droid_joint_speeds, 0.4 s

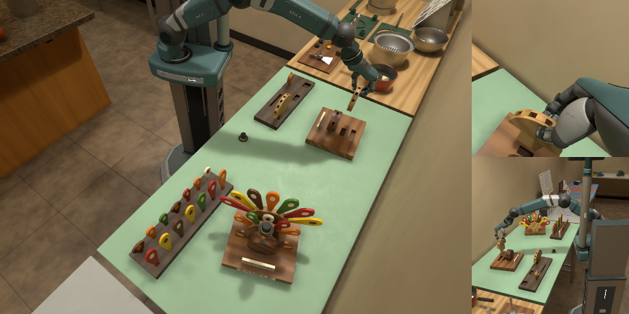R joints -87 51 58 33 15, 78 755 233, -15 4 -99, 26 97 0, 13, tips 15 31 124, 21 59 126, 4 60 125. Torso joints 728. Base. Camera 1022 540 920, -58 -16 -80, -28 96 1

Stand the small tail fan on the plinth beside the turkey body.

[-0.01, 0.00, 0.01, 0.00, 0.00, 0.99, 0.000, 0.000, 0.000, 0.000, 0.000, 0.000, 0.000, 0.000, 0.000, 0.000, 0.166, 0.004, 0.107]
